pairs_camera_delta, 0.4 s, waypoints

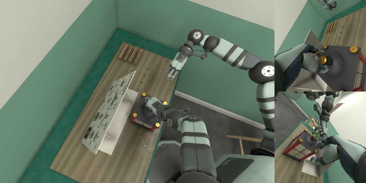R 172 -79 688, -27 58 77, -54 57 -62, 40, tips 12 13 104, 20 65 105, 5 65 105, -8 34 55. L 74 75 673, -12 33 94, 57 79 -21, 40, tips 13 -13 104, 20 -65 105, 5 -66 105, -9 -33 55. Base. Camera 880, 8 -38 -92

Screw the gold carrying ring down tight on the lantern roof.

R: position x=+1 y=+0 z=+0 rotation rx=+0.2 ry=+0.4 rz=-0.2 grip=-1 thumb thumb_x=+0 thumb_y=+0 thumb_z=+0 index index_x=+0 index_y=+0 index_z=+0 middle middle_x=+0 middle_y=+0 middle_z=+0 ring ring_x=-1 ring_y=+0 ring_z=+0 | L: position x=+1 y=-1 z=+1 rotation rx=+3.3 ry=-14.7 rz=-34.8 grip=+1 thumb thumb_x=+0 thumb_y=+1 thumb_z=+0 index index_x=+0 index_y=+0 index_z=+0 middle middle_x=+0 middle_y=+0 middle_z=+0 ring ring_x=+0 ring_y=+0 ring_z=-1 | base forward=+0 left=+0 turn_left=+0.0
